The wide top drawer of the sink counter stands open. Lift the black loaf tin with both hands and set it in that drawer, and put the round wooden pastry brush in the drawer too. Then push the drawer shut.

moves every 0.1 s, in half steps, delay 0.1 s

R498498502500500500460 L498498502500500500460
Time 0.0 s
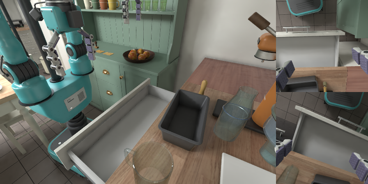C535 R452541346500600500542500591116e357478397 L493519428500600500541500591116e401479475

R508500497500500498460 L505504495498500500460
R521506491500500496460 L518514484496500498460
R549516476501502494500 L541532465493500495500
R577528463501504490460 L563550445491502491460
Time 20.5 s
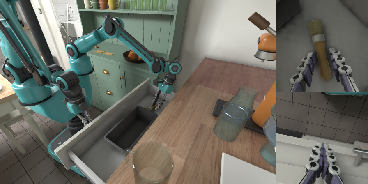C535 R436627359514599490558500582000e384485385 L527634406462591482458500591042e464528451

hold
hold
L498496500
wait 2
L504482502
L509464505
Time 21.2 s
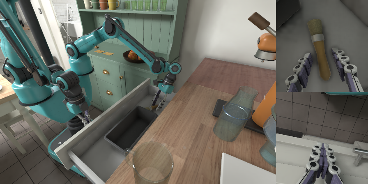C535 R436627359514599490558500582000e384485385 L527634406462591482458500591045e465528451

L517432512
R500496498 L516404514
R513498490497500496500 L508380515
R526498481495500493500 L498366514
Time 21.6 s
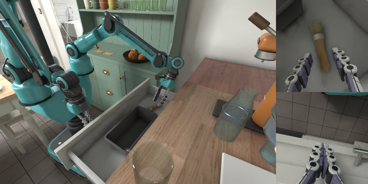C535 R437627359514599490558500582000e384485385 L529624408462591482458500591045e464526452

R542498469491500489500 L491360511
R555498460490500487500 L487358510
R571498448488500482500 L485360510
R593498433485500478500 L483368510
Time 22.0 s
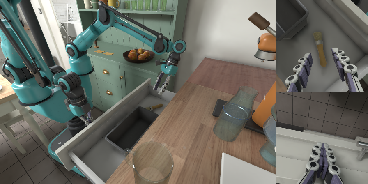C535 R443627355519597486558500582000e386486384 L528603410462591482458500591045e458515455

R604500424483500474500 L485390508
R610500421481500472500 L489416507
R613500419479500471500 L494446503
R613498419479500471500
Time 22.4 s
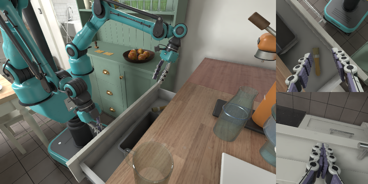C535 R459628343532592478558500582000e393490380 L527587411462591482458500591045e452508457

R613498419479500471500
R613498419479500471500
R612498421479500471500
R608498423481500474500
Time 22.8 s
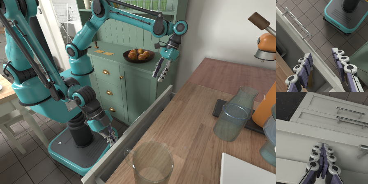C535 R476628331545583468558500582000e401496375 L526585411462591482458500591044e452507458

R597498431483500476500
R582498439486500480500
R566498452488500482500
R555496458490500485500
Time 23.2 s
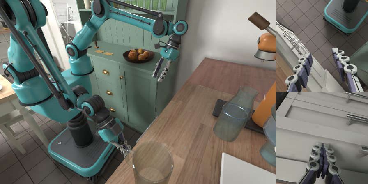C535 R492628320555574461558500582000e408503370 L526585411462591482458500591044e452507458

R549496466490500487500
R542496469491500489500
R529498479
hold
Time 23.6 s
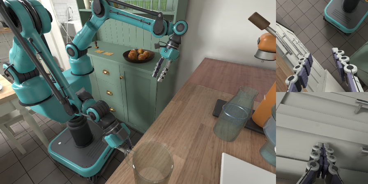C535 R499628314560568458558500582000e412508368 L526585411462591482458500591044e451507458

hold
hold
hold
R493486505 L498498500
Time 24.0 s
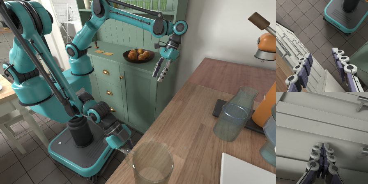C535 R500628314560567457558500582000e412509367 L526585411462591482458500591045e451507458

R480472514498500498540
R458448529498500498540
R436426547500500498540
R421412557500500500540
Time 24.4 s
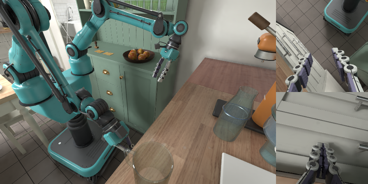C535 R497624316561567457558500582006e410506369 L526585411462591482458500591045e451507458

R418410559500500500540
R429424550500500500540
R445442538500500500540
R467464522
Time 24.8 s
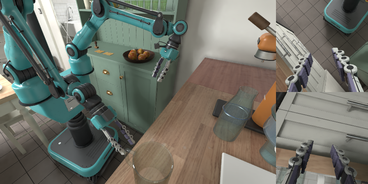C535 R485611324561567457558500582046e398494376 L526585411462591482458500591045e451507458

R482480512
hold
hold
hold
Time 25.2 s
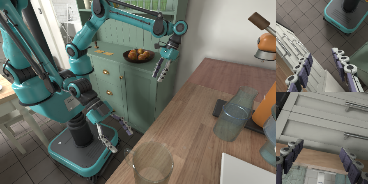C535 R482608326560567457558500582080e392490379 L526585411462591482458500591045e451507458

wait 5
R496496500
hold
hold
hold
hold
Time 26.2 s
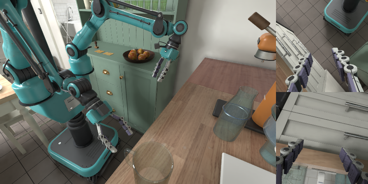C535 R482608326561567457558500582080e392490379 L526585411462591482458500591045e451507458

hold
hold
hold
hold
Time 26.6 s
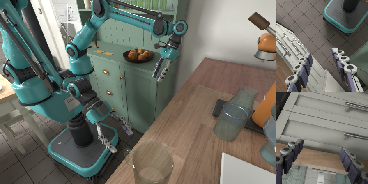C535 R482608326561567457558500582080e392490379 L526585411462591482458500591045e451507458

hold
hold
hold
hold
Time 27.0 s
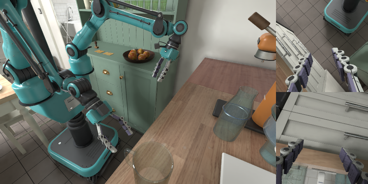C535 R482608326561567457558500582080e392490379 L526585411462591482458500591045e451507458

done
